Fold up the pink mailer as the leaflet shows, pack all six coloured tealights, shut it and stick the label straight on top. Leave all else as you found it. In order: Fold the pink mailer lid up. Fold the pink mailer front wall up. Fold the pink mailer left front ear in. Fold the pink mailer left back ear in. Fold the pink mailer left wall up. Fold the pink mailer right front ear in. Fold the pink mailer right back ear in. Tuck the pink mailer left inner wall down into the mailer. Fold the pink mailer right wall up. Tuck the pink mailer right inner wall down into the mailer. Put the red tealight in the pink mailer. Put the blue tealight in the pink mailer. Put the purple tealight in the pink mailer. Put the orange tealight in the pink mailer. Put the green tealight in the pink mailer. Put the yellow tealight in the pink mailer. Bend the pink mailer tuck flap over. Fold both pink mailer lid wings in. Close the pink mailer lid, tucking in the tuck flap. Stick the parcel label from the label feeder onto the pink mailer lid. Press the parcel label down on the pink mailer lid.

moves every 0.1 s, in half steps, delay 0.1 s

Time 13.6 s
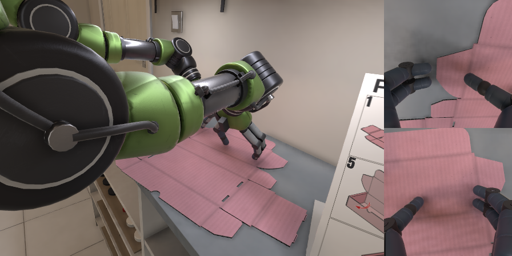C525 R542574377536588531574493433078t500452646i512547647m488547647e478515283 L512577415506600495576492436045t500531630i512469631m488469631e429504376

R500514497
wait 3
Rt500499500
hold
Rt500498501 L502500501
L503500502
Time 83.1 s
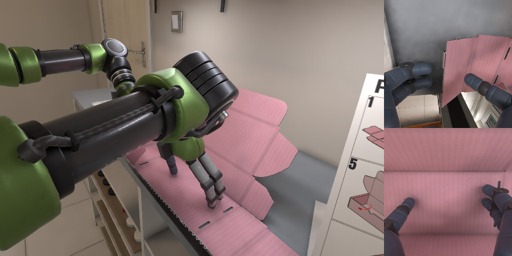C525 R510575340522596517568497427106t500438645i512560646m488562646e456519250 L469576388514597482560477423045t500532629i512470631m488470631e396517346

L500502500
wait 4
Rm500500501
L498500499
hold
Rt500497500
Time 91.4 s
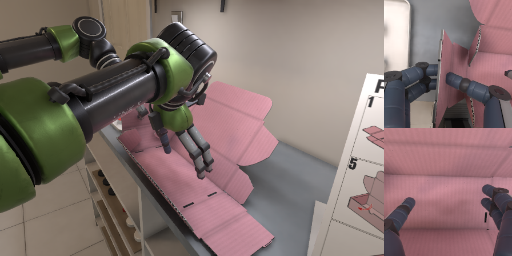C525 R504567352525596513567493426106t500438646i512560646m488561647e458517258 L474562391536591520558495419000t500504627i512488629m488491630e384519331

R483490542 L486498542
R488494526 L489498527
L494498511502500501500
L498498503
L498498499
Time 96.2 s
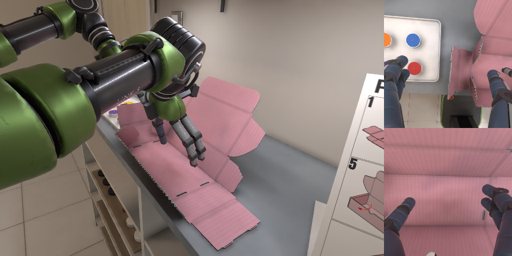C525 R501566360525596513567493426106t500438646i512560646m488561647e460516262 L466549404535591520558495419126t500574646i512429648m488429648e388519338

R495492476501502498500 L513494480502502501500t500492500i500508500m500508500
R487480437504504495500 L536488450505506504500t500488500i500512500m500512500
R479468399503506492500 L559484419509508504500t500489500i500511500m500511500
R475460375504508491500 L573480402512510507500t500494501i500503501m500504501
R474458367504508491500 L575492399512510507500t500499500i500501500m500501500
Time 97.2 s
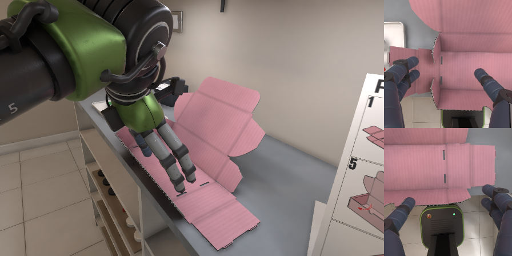C525 R495555326532593515561492421106t500438646i512561646m488561647e443518232 L484552381531591526552506415088t500552647i512446648m488447648e388519333

R505510401503508492500 L539598442503504500500
R530552428503506492500 L530590455
R552586452503506492500 L519576472502502501500i500499500
R564608466503506492500 L509564484
R564592479502506494500 L502546494
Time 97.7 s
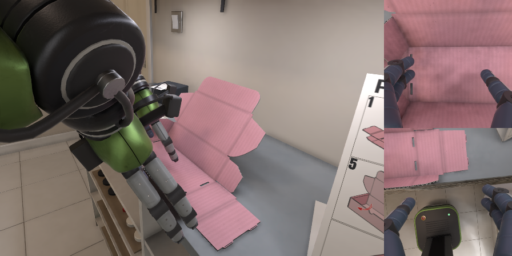C525 R498559308538591516556491418106t500438645i512561646m488561647e430515220 L491571370531591527550508414105t500562645i512440647m488439647e388519333

R558550497 L500528497
R551508516
R545482530
R538476539
R529474548
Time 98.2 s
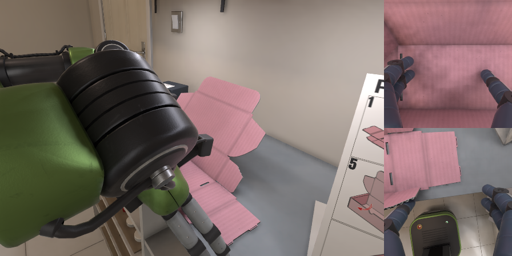C525 R509569308540590516554491416106t500438645i512561646m488561647e432516227 L492575370533591525550506414105t500561645i512439647m488439647e388519333

R517476553
R502480557 Lt500501501
R489486557
R476492555
R464500548 Lt500502500
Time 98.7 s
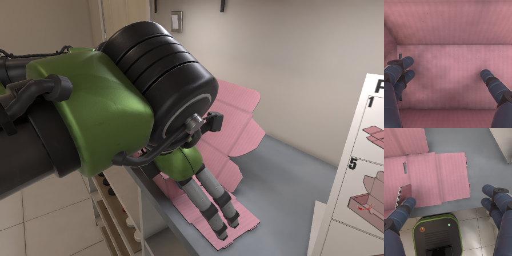C525 R512565318541590516554490416104t500439646i512561646m488561647e440518232 L492575370533591524550505414105t500561646i512439647m488439647e388519333

R455508539t500498499 Lt500502500
R459510527t500497499
R472508514 Lt500502500
Rt500498500 Lt500502500
R496502502
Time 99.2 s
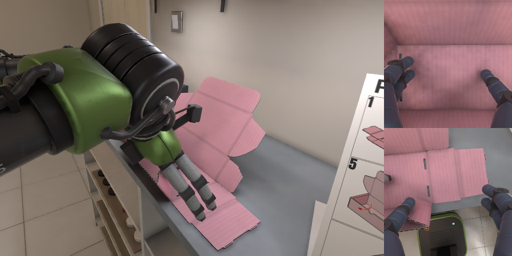C525 R505566325541590516554491416106t500438645i512561646m488561647e442518231 L492575370534591524550505414105t500561646i512439647m488439647e388519333

hold
hold
Lt500503500
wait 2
Rt500501500
R514496491
R537492475
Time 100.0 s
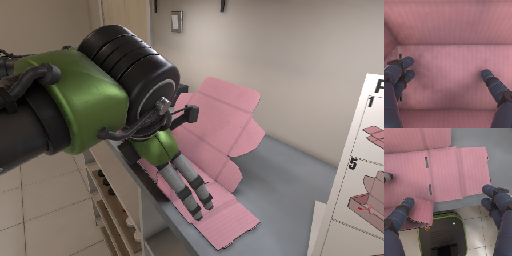C525 R504566325540590516554491416106t500437645i512561646m488561647e442518231 L492575370534591524550505414105t500562645i512439647m488439647e388519333

R555490454
R558496434
R545500434
R525502454
hold
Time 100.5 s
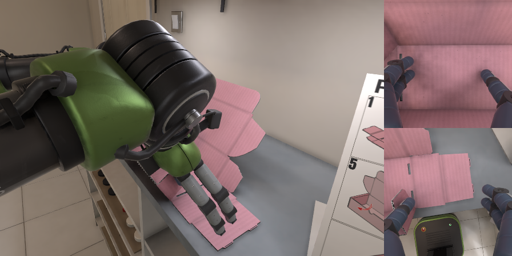C525 R512565317540590516554491416106t500438645i512561646m488561647e439518232 L492575370534591524550505414105t500562646i512439647m488439647e388519333

hold
R502500497
hold
hold
R542496514500500503500 Lt500503500
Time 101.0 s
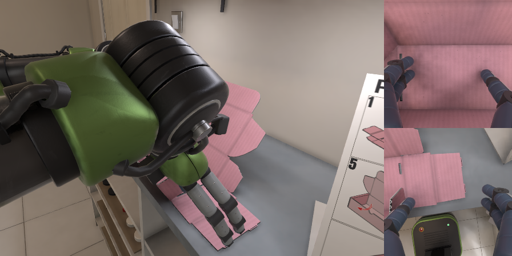C525 R514565314540590516554491416106t500438645i512561646m488561647e438518232 L492575370533591524550505414105t500562646i512439647m488439647e388519333

R582492530504500505500
R617488544505500506500
R630486547506500509500
R632484548506500509500
R629486549506500509500
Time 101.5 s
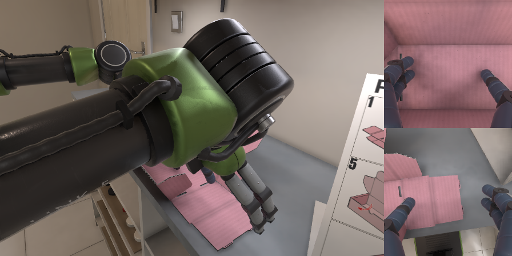C525 R528564320538591518554494416106t500438645i512561646m488561647e449519242 L492575370533591524550505414105t500562646i512439647m488439647e388519333

R609504548507500508500
R582530550507500508500
R545566552505500506500
R515588549505500506500
R489568524504504505500
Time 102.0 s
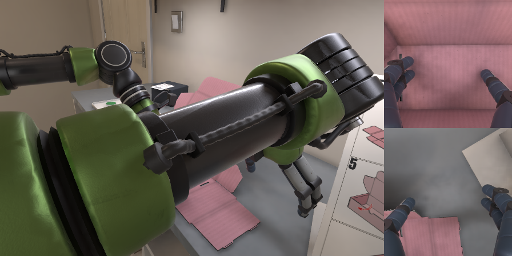C525 R548566330532592521554501416106t500438645i512561646m488561647e469516255 L492575370534591524550505413105t500562646i512439647m488439647e388519333

R474530495503510502500
R463498469502516501500
R458486460502520501500
R453482459502524504500
R451480465502524504500 Lt500504500
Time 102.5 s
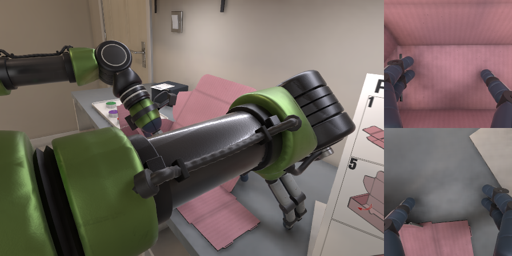C525 R544573330531593521548503412106t500438645i512561646m488561647e465517253 L492575370534591524550505413105t500562646i512439647m488439647e388519333

R448478475502520501500
R445476486500516500500 Lt500504499
R442474496501512498500
R444474507500508497500
R445478519500506497500
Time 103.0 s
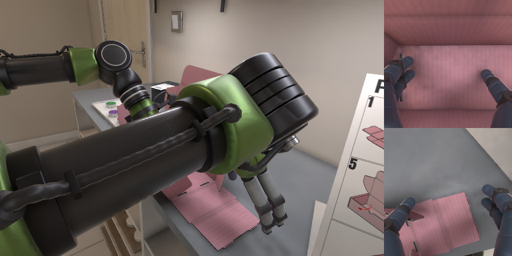C525 R534569326533593517536505407105t500439645i512561646m488561647e455519246 L492575370533591524550505414106t500562645i512439647m488439647e388519333

R448484528500506497500
R454492538501506496500
R458498546501508496500t500498500
R468506551501508496500
R477512553501508496500
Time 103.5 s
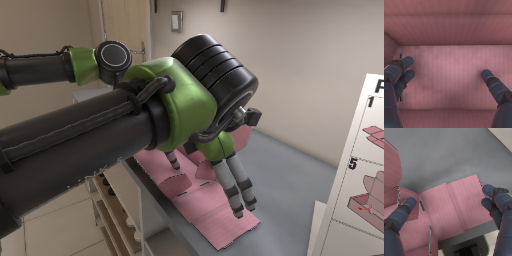C525 R524566331536592515531504405104t500440646i512561646m488561647e451519243 L492575370533591524550505414106t500562645i512439647m488439647e388519333

R487512540
hold
Rt500498499 Lt500503500
hold
hold
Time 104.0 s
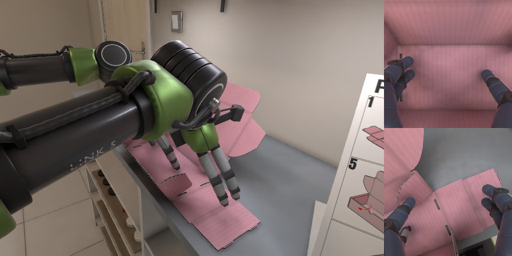C525 R521568338538591514528503404106t500438646i512561646m488561647e452519245 L492575370533591524550505414106t500562645i512439647m488439647e388519333

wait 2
Rt500499500
hold
R502498494
R512492471500496503500
R523488444499492504500 Lt500503501
R542490429501490506500
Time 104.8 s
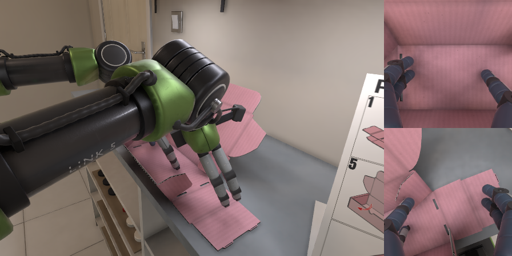C525 R521567336537592515529503404107t500437645i512561646m488561647e452519245 L492575370533591524550505414106t500562645i512439647m488439647e388519333

R550498428501490506500t500501500
R545502448 Lt500503500
R527502471
Lt500503499
hold
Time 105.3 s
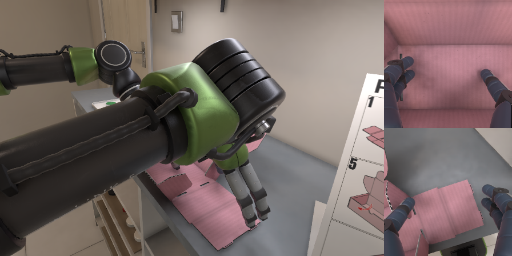C525 R529566326534592517534505406106t500438645i512561646m488561647e451519243 L492574370534591524550505413105t500562646i512439647m488439647e388519333

hold
Lt500503499
hold
hold
R503500500
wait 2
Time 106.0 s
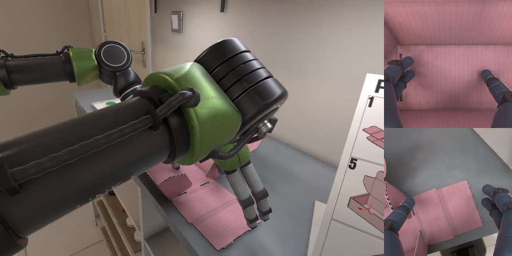C525 R529566326534592517534505406106t500438645i512561646m488561647e451519243 L492575370533591524550505414106t500562645i512439647m488439647e388519333

hold
R498494493501508511500
R493488490506516522500
R491480486508524532500
R487478485510526536500
R487478485512526537500 Lt500503500
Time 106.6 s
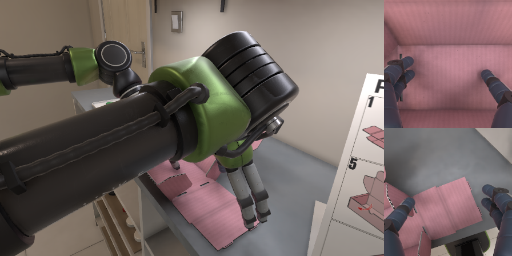C525 R528565325527595517527509404106t500438645i512561646m488561647e452519244 L492575370533591524550505414106t500562645i512439647m488439647e388519333

R487478485512526537500
R482478491511526539500
R477478497509528537500
R468480508509528537500
R464480518510528536500
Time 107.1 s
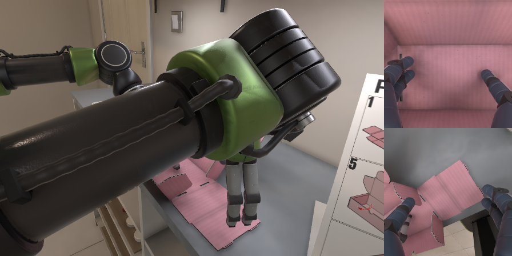C525 R524561323506598521505521402106t500438645i512561646m488561647e452519244 L492575370533591524550505414106t500562645i512439647m488439647e388519333

R458480526512526537500
R457478527512526537500
R455480529512526537500
R458480526510526536500
R468486518508518526500 Lt500503501
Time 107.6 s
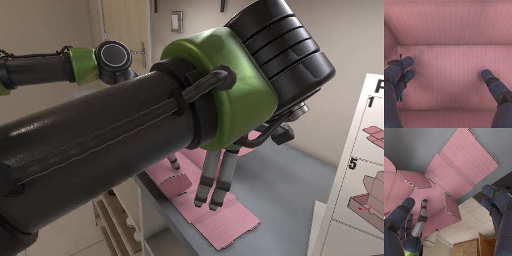C525 R516556327486595529481526405106t500438645i512561646m488561647e452519244 L492575370533591524550505414106t500562645i512439647m488439647e388519333

hold
hold
hold
Lt500503499
hold
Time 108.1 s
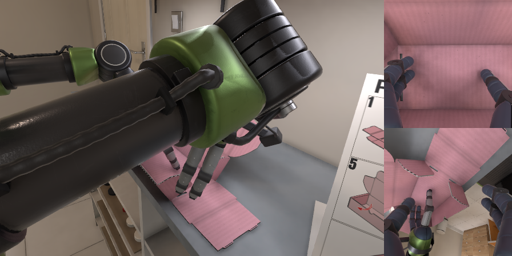C525 R512555330478592533470526408106t500438645i512561646m488561647e451519243 L492574370534591524550505414106t500562646i512439647m488439647e388519333

hold
Rt500494499i500507499m500506499
Rt500480495i500521495m500520495
Rt500467487i500531489m500532488
Rt500468484i500532484m500532484
Rt500478486i500523486m500523486
hold
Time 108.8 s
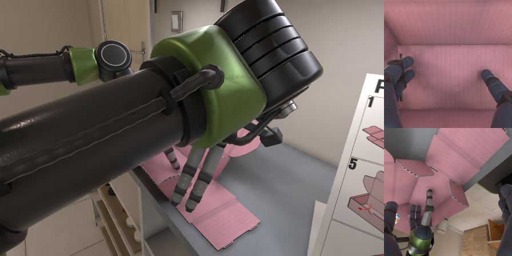C525 R512555330478592533471526408126t500408635i512590637m488590637e451519243 L492575370534591524550505414106t500562646i512439647m488439647e388519333

hold
hold
R502502491503510512500
R504504485506518525500
R506504479510526536500
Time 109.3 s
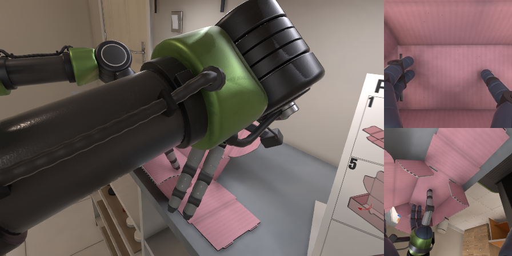C525 R512555329476591534468526409126t500398628i512601629m488602629e451519243 L492575370534591524550505414106t500562646i512439647m488439647e388519333

R505504476511528539500 Lt500502499
R507504475512530540500
R507506475512530540500
R505506476512528540500
R504506478512528540500
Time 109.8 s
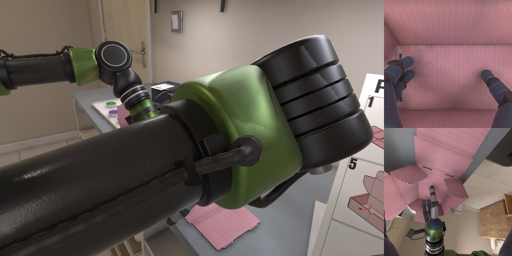C525 R513555325461579547445521419126t500398628i512601629m488602629e450519242 L492575370533591524550505414106t500562645i512439647m488439647e388519333

R505508481511528539500
R507514488511528539500 Lt500503501
R511532516511530539500
R516548545511528539500
R513556563509524534500
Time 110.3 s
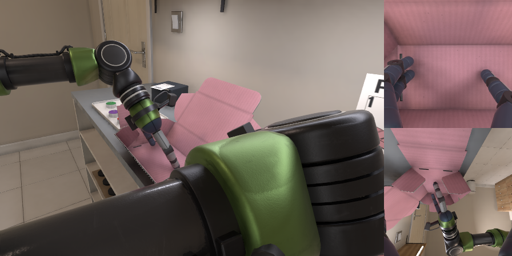C525 R514558324453563561426509433126t500398628i512601629m488602629e449519242 L492575370533591525550505414106t500562646i512439647m488439647e388519333

R505556566508520526500
R492546560505514516500
R481540551
R476532545
R472530539
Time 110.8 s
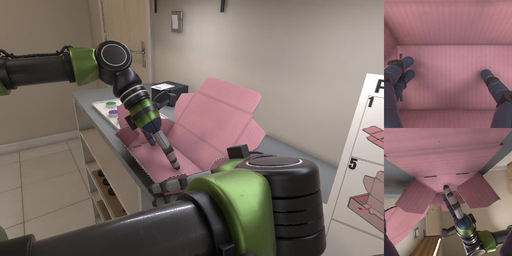C525 R513568337451553569418500442126t500398627i512601629m488602629e454519245 L492575370534591524550505413106t500562646i512439647m488439647e388519333

R478520529t500499499
R488512516
Lt500503499
hold
Rt500498498
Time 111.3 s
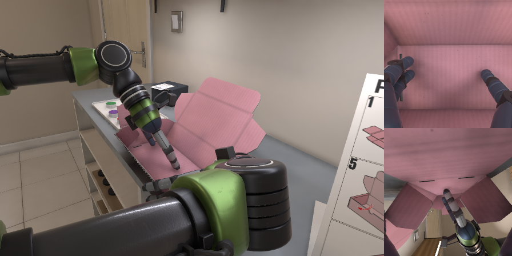C525 R510571341451553569418500443126t500398627i512601629m488602629e454519245 L492575370533591524550505414106t500562645i512439647m488439647e388519333

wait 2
Lt500503500
Rt500499500i500490506m500490506
Ri500487509m500487509
Ri500487508m500501499
Ri500489507
Rt500501500i500489507
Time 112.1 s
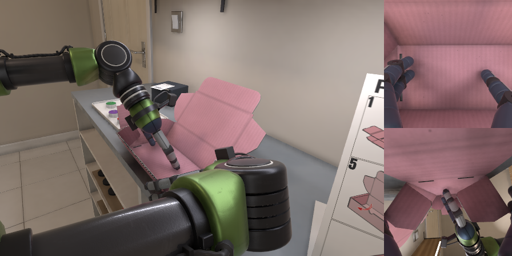C525 R510571341451553569418500442126t500396627i512590637m488596633e454519245 L492575370533591525550505414106t500562645i512439647m488439647e388519333

Ri500488508
Ri500488506
Ri500488504 Lt500503501
Rt500508506i500492503m500493505
Rt500518512i500486504m500485510
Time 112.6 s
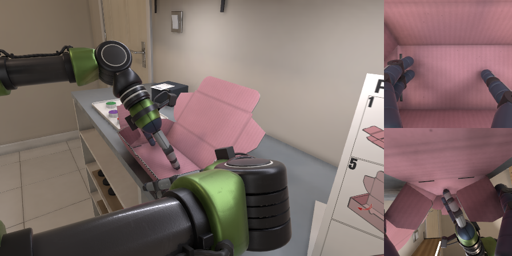C525 R510571341451553569418500442126t500398628i512576645m488600630e454519245 L492575370533591524550505414106t500562645i512439647m488439647e388519333

Rt500527516i500478506m500477513
Ri500478506m500481510
Rt500530511i500468503m500472510 Lt500503499
Rt500525507i500468501m500476507
Rt500530508i500462496m500471508
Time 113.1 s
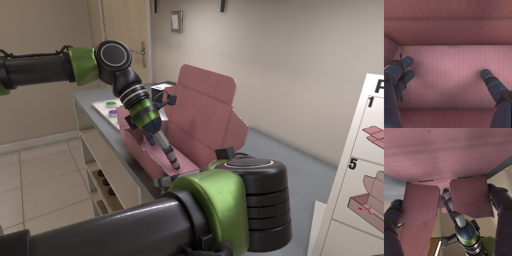C525 R510571341451553569418500443126t500424643i512563649m488574645e454519245 L492574370534591524550505414105t500561646i512439647m488439647e388519333

Rt500519506i500469497m500484504 Lt500504499
Rt500509503i500475498m500494501
Rt500505502i500480500m500499500
Rt500503501i500483500m500503499
Rt500501501i500485500m500504499
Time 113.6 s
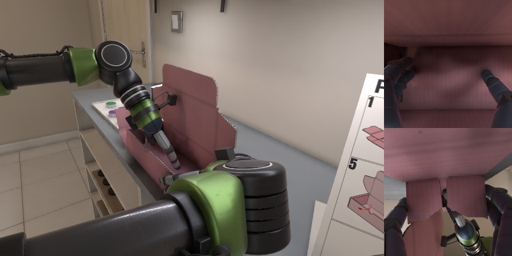C525 R510571341452553570418500443112t500431646i512559647m488560649e453519245 L492575370533591525551505414106t500562645i512439647m488439647e388519333

Rt500500501i500487500m500505499
Rt500500501i500488501m500505499
Rt500501501i500489501m500504499
Rt500501500i500490501m500503499
hold
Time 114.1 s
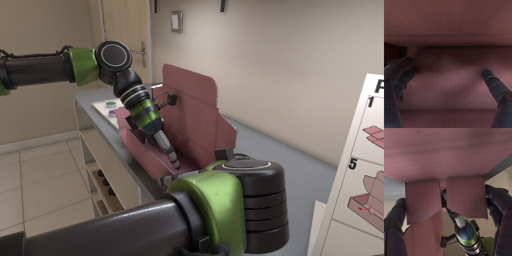C525 R510571341452553570418500443119t500427646i512559646m488566648e453519245 L492575370533591525551505414106t500563645i512439647m488439647e388519333

Rt500501500m500502499 Lt500502500
Ri500491501
hold
Rm500501500
Rt500501501
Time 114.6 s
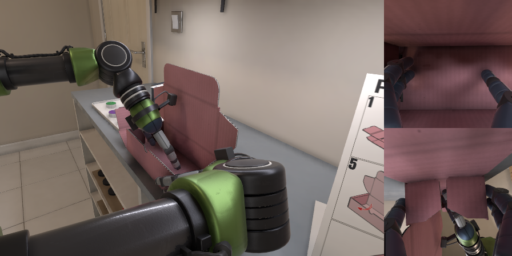C525 R510571341451553569418500443120t500426645i512559646m488568647e454519245 L492575370533591525551505414106t500562645i512439647m488439647e388519333

hold
hold
hold
Rt500501500i500495500
Rt500501500i500499500 Lt500501500
Rt500498500i500501500m500501500
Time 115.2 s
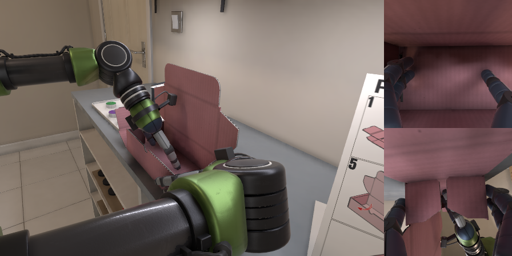C525 R510571341451553569418500443122t500425645i512560646m488569647e454519245 L492575370533591525551505414106t500562645i512439647m488439647e388519333

Rm500499500
Rm500499500
hold
Rt500502501
Rt500503501i500496501
Lt500501501
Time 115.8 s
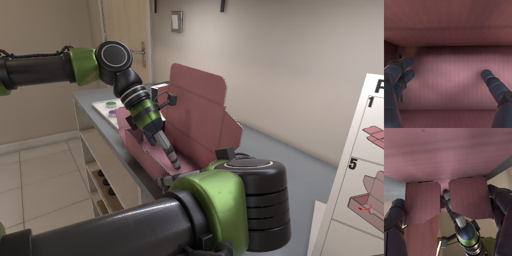C525 R510571341452553569418500443126t500422645i512564645m488569647e454519245 L492575370533591525551505414106t500562645i512439647m488439647e388519333

Rt500503501i500495501
Rt500503501
Rt500503501i500494501
hold
R499498502t500503501i500494501
Ri500493501
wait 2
Ri500492502 L494494498t500498500i500504500m500504500
L493470500t500490500i500512500m500512500
L483434515502500504500t500489500m500512500
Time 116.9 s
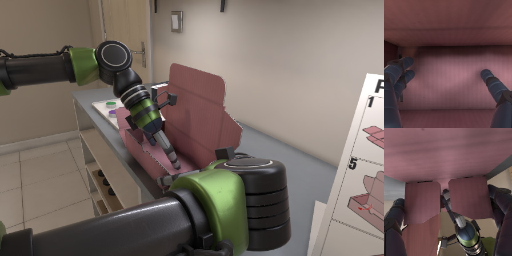C525 R510571341451553569418500443125t500424645i512563646m488569647e454519245 L492574370533591525550505414105t500562646i512440647m488440647e388519333

Rt500503502i500492501 L474400533496500502500t500489500i500512500m500512500
L464382548490500500500t500490500i500512500m500512500
L458378558487502500500t500489500i500512500m500512500
Ri500494501 L452394569484502501500t500489500i500512500m500512500
L445416581480502500500t500489500i500505500m500505500
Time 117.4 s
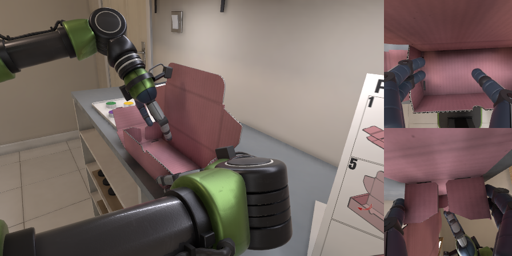C525 R510571341451553569418500442124t500423645i512560646m488569647e454519245 L487558376532592522550503414070t500545646i512459647m488459647e388519334

L435454599477500500500t500495500i500505500m500505500
L425484611473500499500t500495500i500504500m500504500
L419506619470500500500t500494498i500506499m500506499
L415516621470500500500t500497500i500502500m500502500
Rt500504501i500494500 L416518622470500500500
